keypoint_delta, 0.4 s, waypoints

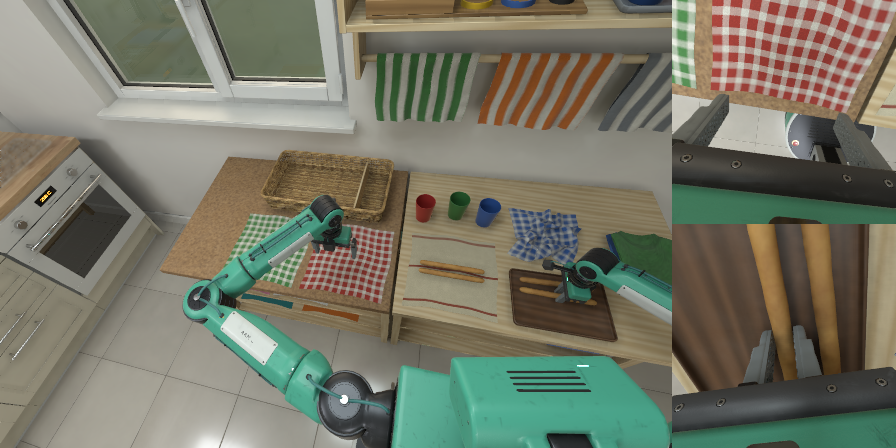R 611 1018 401, 0 100 0, 27 0 96, 20. L -96 853 511, 0 100 0, 97 0 -23, 110. Base. Camera 1038, -9 80 59, 99 11 0

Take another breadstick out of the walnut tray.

R494486501501501505499500496 L500500500500500500500500500 B500500500
